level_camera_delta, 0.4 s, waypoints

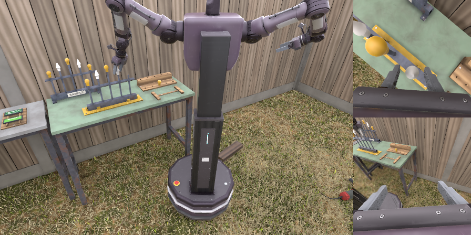R 671 431 1443, -74 50 46, 53 0 85, 110. L -409 585 1441, -33 93 16, 43 0 90, 52. Base. Camera 1615, 0 56 83, 100 0 0

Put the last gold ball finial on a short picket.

R500500500 L509442508500503500500 B500500500
